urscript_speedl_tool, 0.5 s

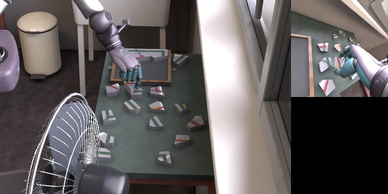R -44 980 1381, 2 100 -2, 77 -3 -64, 25, tips 15 20 124, 16 73 125, 7 45 62, -10 42 56, -22 41 51. Base. Camera 1052, 1 60 80, 100 -1 0

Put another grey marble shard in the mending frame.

speedl(in_tool([0.217, -0.145, 0.003, 0.00, 0.01, -0.92]), a=5)
rq_move(230)
set_thumb([0.000, 0.000, 0.000])
set_index([0.000, 0.000, 0.000])
set_middle([0.000, 0.000, 0.000])
set_ring([0.000, 0.000, 0.000])
set_little([0.000, 0.000, 0.000])
set_base([0.000, 0.000, 0.000])
